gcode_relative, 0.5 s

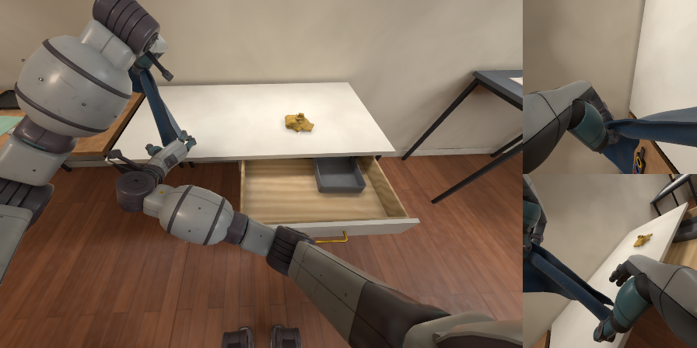R 697 311 302, 83 46 -31, 48 -88 -1, 104, tips 21 -4 153, 30 120 155, 6 120 155. L 824 344 506, 30 73 -62, -95 31 -10, 4, tips 21 -34 154, 29 -59 154, 8 -59 153. Base. Camera 192 -4 747, 60 -3 -80, -5 -100 0

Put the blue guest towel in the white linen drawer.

T1 G91 G1 X57.0 Y22.5 Z-17.4 A0.0 B0.0 C0.0 S90.3
T1 M100 (thumb) 0.1 5.5 0.1
T1 M100 (index) 0.0 -2.6 -0.9
T1 M100 (middle) 0.0 -3.2 -1.0
T2 G91 G1 X0.0 Y0.0 Z0.0 A0.0 B0.0 C0.0 S0.0
